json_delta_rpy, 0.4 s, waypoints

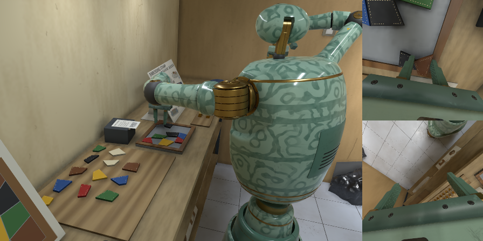R 307 -363 311, 0 0 -100, 0 100 0, 110. L 609 112 42, 0 0 -100, 82 57 0, 38. Base. Camera -384 827 585, 69 -60 -40, -64 -77 4

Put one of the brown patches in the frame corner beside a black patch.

{"left": {"position": {"x": 0.4, "y": 2.0, "z": -0.1}, "grip": 0.30}}
